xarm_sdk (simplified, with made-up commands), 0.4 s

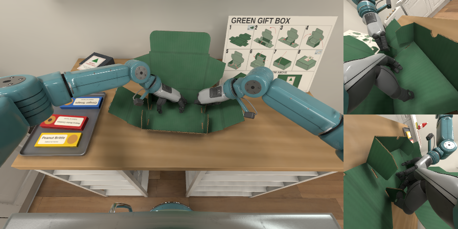R 508 -130 50, 43 -1 -90, 3 100 0, 0, tips 18 37 106, 19 51 107, 6 44 63. L 502 4 17, 1 0 -100, -9 100 -1, 70, tips 16 -4 124, 21 -89 125, 5 -88 125. Base. Head 0 54. Camera 124 0 510, 58 0 -81, 0 -100 0
right.set_servo_cartesian([508.2, -129.9, 50.5, 179.8, 25.7, 178.0])
right.set_gripper_position(0)
right.move_thumb(17.8, 36.7, 105.6)
right.move_index(19.3, 50.7, 107.2)
right.move_middle(6.4, 44.3, 62.9)
left.set_servo_cartesian([501.5, 3.7, 16.7, -179.7, 0.4, -174.9])
left.set_gripper_position(620)
left.move_thumb(15.6, -3.6, 124.2)
left.move_index(21.5, -89.2, 125.2)
left.move_middle(4.9, -88.1, 124.7)
base.move(0.0, 0.0, 0.0)
head.move(0.0, 54.4)

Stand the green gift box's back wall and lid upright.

right.set_servo_cartesian([510.6, -132.3, 39.0, 180.3, 25.0, 178.1])
right.move_thumb(20.7, 55.8, 93.3)
right.move_index(23.7, 32.0, 92.9)
left.set_servo_cartesian([501.4, 7.6, 2.7, -179.8, 0.0, -174.9])
left.set_gripper_position(601)
left.move_thumb(15.4, -5.3, 124.5)
left.move_index(21.4, -89.0, 125.2)
left.move_middle(4.3, -88.4, 125.5)
base.move(0.1, 0.0, 0.0)
